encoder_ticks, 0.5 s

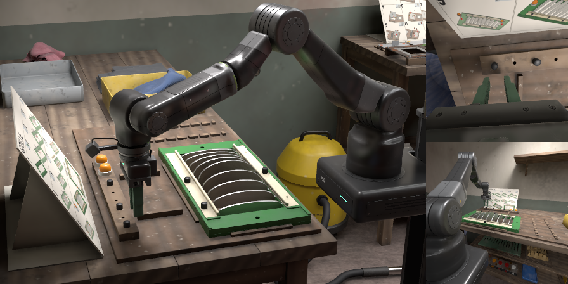R joints -20 62 43 0 76 20, 733 175 932, -1 -1 -100, 0 -100 1, 27. Torso joints 469. Base. Camera 968 1551 1625, -26 -89 -36, -96 28 0
1820,2753,2533,2045,2911,2274,27,469,0,0,2048

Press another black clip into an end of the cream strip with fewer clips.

1824,2799,2450,2045,2945,2270,27,469,0,0,2048
